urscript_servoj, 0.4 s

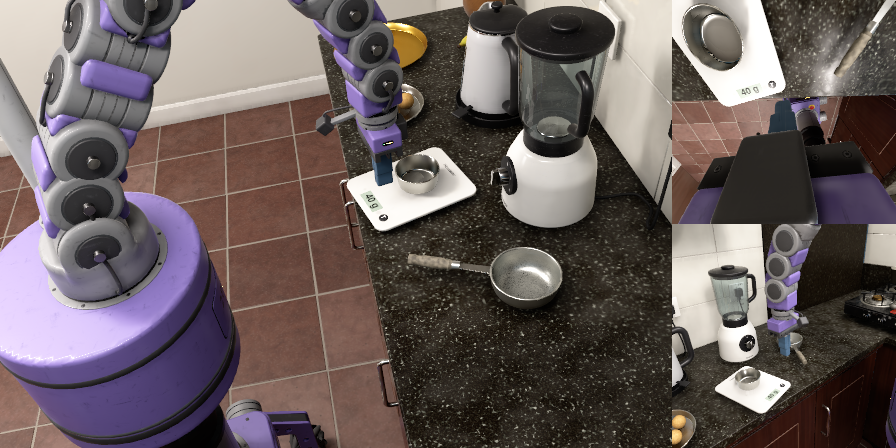R joints -11 13 -2 26 3 12 11, 499 101 144, -1 -2 -100, 0 -100 2, 0. Torso joints 173. Camera 257 -782 941, 11 71 -70, 95 -29 -14
servoj([-0.1977, 0.2329, -0.0305, 0.4612, 0.0602, 0.2034, 0.1894])
rq_move(255)
set_torso([0.173])

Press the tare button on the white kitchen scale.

servoj([-0.2580, 0.2783, -0.0364, 0.4611, 0.0975, 0.1564, 0.2263])
rq_move(254)
